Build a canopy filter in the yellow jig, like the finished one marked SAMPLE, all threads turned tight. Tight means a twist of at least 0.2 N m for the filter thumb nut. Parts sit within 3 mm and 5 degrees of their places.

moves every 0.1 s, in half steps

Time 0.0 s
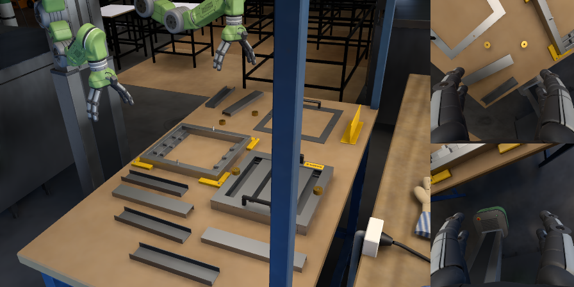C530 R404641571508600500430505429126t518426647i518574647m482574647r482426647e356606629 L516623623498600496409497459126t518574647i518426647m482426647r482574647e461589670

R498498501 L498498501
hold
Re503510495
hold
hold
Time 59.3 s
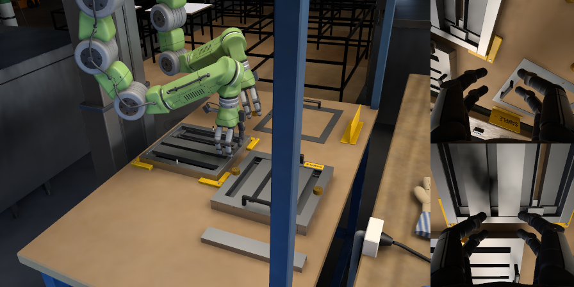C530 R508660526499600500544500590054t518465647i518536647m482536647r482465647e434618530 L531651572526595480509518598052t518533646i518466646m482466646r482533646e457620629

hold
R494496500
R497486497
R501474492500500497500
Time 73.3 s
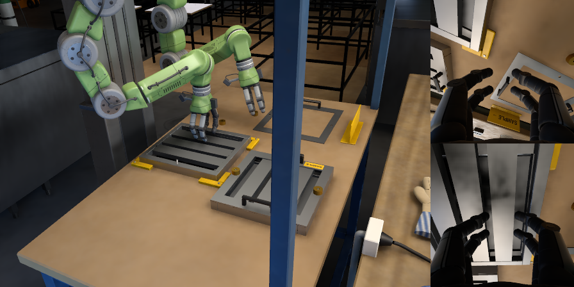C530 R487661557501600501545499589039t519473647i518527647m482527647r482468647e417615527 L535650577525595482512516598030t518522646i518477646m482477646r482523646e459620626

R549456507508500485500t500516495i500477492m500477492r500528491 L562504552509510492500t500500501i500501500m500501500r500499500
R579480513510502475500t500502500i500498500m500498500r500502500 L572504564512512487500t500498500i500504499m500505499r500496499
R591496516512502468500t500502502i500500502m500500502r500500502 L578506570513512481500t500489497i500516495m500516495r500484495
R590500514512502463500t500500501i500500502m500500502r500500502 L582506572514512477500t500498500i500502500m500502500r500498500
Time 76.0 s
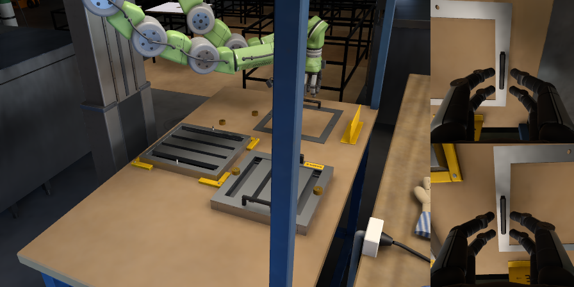C530 R562659569499600500547500588026t519479647i518521647m482521647r482480647e488591548 L593658627500600500547500588026t518521647i518480647m482479647r482521647e516608622

R494496500 L496496498
hold
R496498498
hold
R497500500
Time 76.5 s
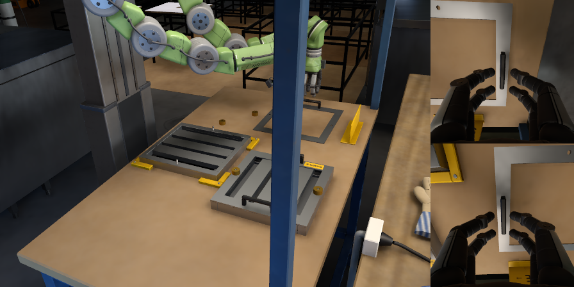C530 R562659569500600500547500588026t519479647i518521647m482521647r482480647e487591548 L593658627500600500547500588026t518521647i518480647m482479647r482521647e516608621

R498510501 L497510500500502500500
R498522504 L496524498
R497528503 L496534498
R496526501 L499532498500500500500
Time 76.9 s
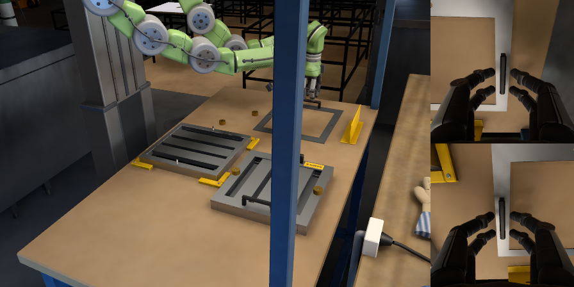C530 R562664570499600500547500588026t519479647i518521647m482521647r482480647e488590549 L592663627500600500548500588026t518521647i518480647m482479647r482521647e516609621

R496520498 L499526498
R496518498 L496518498
L496508498
hold
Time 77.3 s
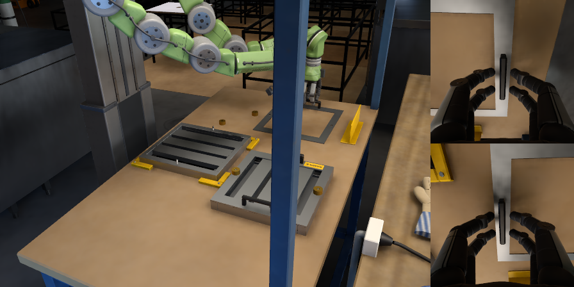C530 R562667570499600500547500588026t519479647i518521647m482521647r482480647e489590549 L593667627500600500548500588026t518521647i518480647m482479647r482521647e515609621

L497498500
R496498498t500504500i500497500m500497500r500503500 Lt500497500i500503500m500503500r500496500
Rt500506500i500495500m500495500r500505500 Lt500495500i500506500m500505500r500494500
Rt500506500m500495500r500506500 Lt500495500m500505500
Rt500506500i500495500m500495500r500506500 Lt500495500i500506500m500505500r500494500
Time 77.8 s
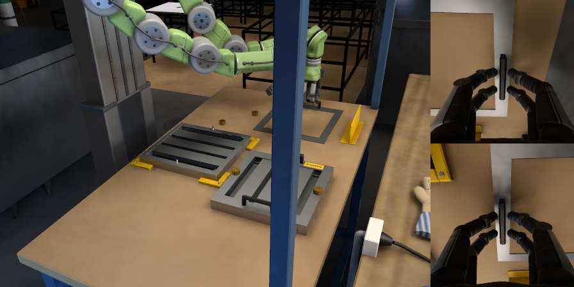C530 R562667570499600500547500588017t519485647i518517647m482517647r482483647e489591549 L593667627500600500548500588017t518517647i518484647m482483647r482517647e515609621

Rt500506500i500495500m500495500r500506500 Lt500495500i500506500m500505500r500494500
Rt500506500i500495500m500495500r500506500 Lt500495500i500506500m500505500r500494500
Rt500501499i500495500m500495500r500506500 Lt500495500i500506500m500506500r500499500
Rt500507497i500493497m500493497r500507497 Lt500500499i500501499m500506499
Rt500517491i500479489m500478489r500522488 Lt500489495i500516492m500514493r500483492
